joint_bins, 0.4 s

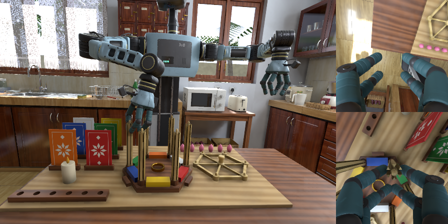R joints 78 42 -96 94 -112 86 35, 501 -232 171, 7 -26 -96, -94 -35 2, 16, tips 19 -13 129, 19 19 131, -19 5 128, -19 -7 128. L joints 86 76 -83 105 -90 94 -61, 445 373 303, 0 0 -100, 0 -100 0, 32, tips 19 24 131, 19 -24 131, -19 -24 131, -19 24 131. Torso joints 819. Base. Camera 1060 -259 347, -95 24 -20, 23 97 4

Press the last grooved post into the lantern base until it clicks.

138 134 134 139 135 140 128 34 128 128 128 128 128 128 128 129 128 128 128 128 128 130 128 130 128 128 128 74 128 128 128 128 128 128 128 128 128 128 128 128 128 128 128 128
